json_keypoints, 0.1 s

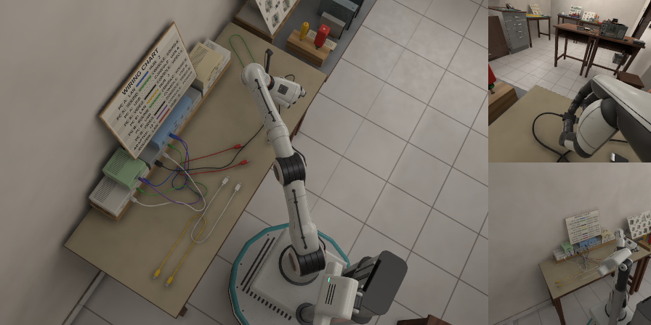R 466 -603 49, 4 -44 -90, -99 -10 1, 5, tips 25 47 154, 25 83 156, 9 64 89, -14 61 79, -32 59 72. Base. Camera 204 416 1973, 13 -31 -94, -85 -52 6
{"arm": {"points": [461.4, -550.6, 156.7, 478.5, -601.6, 48.8, 453.7, -604.2, 48.9], "thumb": [24.8, 47.3, 153.9], "index": [25.5, 82.9, 156.4], "middle": [9.2, 64.2, 88.6], "ring": [-14.2, 61.1, 79.4], "little": [-31.5, 59.1, 72.0]}, "base": [0.0, 0.0, 0.000]}

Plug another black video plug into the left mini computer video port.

{"arm": {"points": [467.9, -538.7, 116.6, 483.4, -591.0, 9.3, 463.5, -593.1, 9.3], "thumb": [25.8, 60.8, 147.9], "index": [28.1, 69.4, 149.3], "middle": [9.2, 64.2, 88.5], "ring": [-14.4, 61.1, 79.3], "little": [-30.8, 59.1, 72.4]}, "base": [0.0, 0.1, 0.000]}
